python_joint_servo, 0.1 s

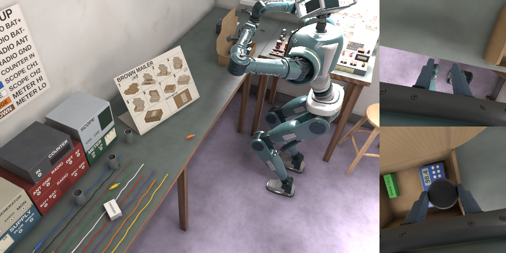R joints 88 56 -78 117 76 -89 58, 474 -227 124, 35 1 -94, 2 -100 0, 54. L joints 105 42 -90 124 95 -91 83, 381 130 144, 18 0 -98, 1 -100 0, 33. Torso joints 274. Base. Camera -91 1563 1083, 34 -64 -69, -88 -47 0
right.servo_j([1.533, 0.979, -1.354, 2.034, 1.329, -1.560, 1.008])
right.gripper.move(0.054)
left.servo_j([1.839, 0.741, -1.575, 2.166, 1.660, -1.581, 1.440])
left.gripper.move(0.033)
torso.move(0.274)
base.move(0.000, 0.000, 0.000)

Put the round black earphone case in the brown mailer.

right.servo_j([1.535, 0.852, -1.359, 2.091, 1.307, -1.615, 1.189])
right.gripper.move(0.044)
left.servo_j([1.841, 0.742, -1.573, 2.166, 1.662, -1.583, 1.440])
